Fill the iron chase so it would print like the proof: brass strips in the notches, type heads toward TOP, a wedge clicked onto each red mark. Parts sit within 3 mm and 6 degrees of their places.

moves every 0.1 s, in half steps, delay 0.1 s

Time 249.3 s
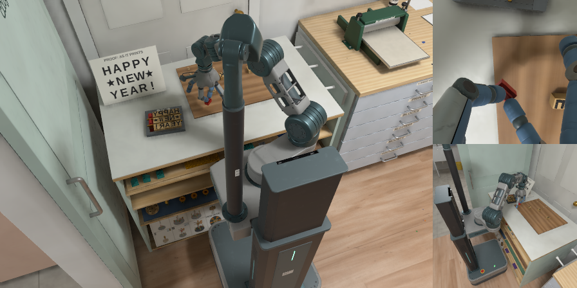C552 R465777536500600500543500590004t500488655i598500655m500511655r402500656e521693495

R376500448499462502500
R378500449499462502500e420528507
R376500448502460501500e415536500
R379502448502462501500
R380504448499462502500
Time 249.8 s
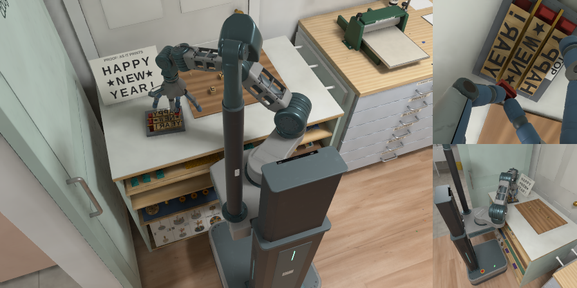C552 R433777522500600500509500600004t500488655i598500655m500511655r402500656e499700496

R391510454499466502500
R405520461502470501500
R430524469502478501500
R455522482499486502500
R478514491499492502500
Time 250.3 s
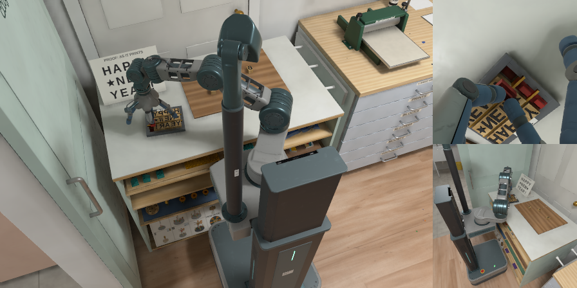C552 R410782512501600500484500599004t500488655i598500655m500511655r402500656e480707496

hold
R498500499
hold
hold
hold
R498506499502502496500
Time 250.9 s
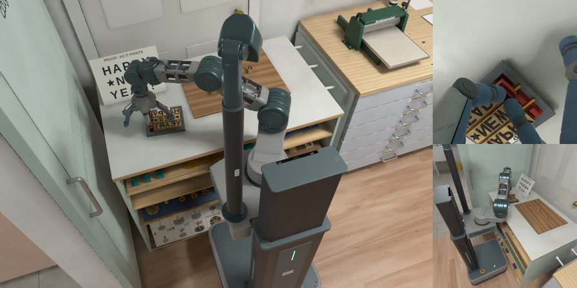C552 R409783512500600500483500599004t500488655i598500655m500511655r402500656e479708496

R495514497501502494500
R495516497501500494500
R498514499
R502510501
R504510502
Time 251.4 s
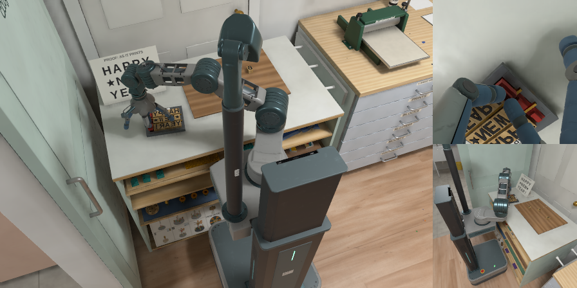C552 R409786512504600501484500599004t500488655i598500655m500511655r402500656e476710495

R504508502
R501506503
R499506502
R500508500
R501512498
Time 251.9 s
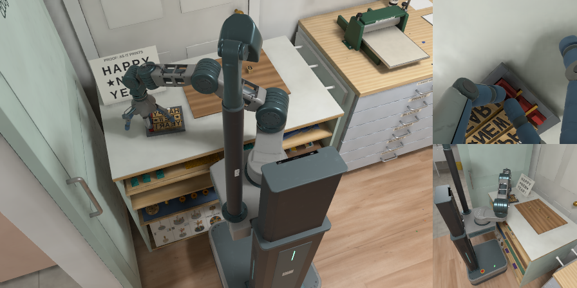C552 R409788512504600501484500599004t500488655i598500655m500511655r402500656e476710495

R500512500e502512501
R498510499
R500508500
hold
hold
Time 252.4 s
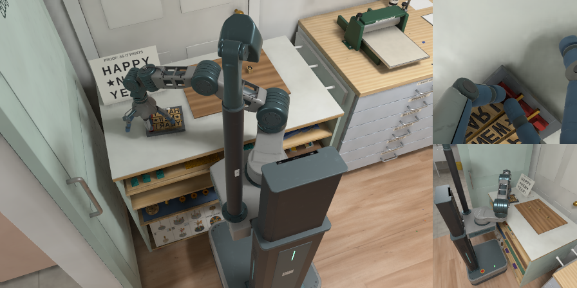C552 R409790512504600501484500599004t500488655i598500655m500511655r402500656e476712495

hold
R500508500
R500516500
R500522500
R500528500
R500532500
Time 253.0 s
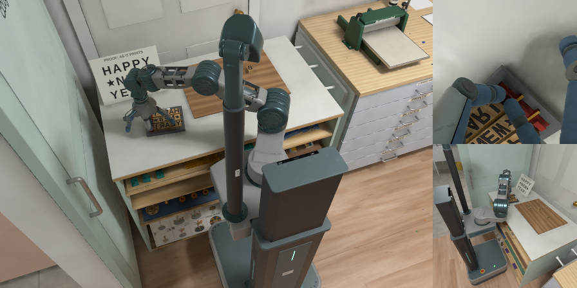C552 R409791512503600501484500599004t500488655i598500655m500511655r402500656e476712496

R498534499
hold
hold
R500528500
R500522500
R500514500
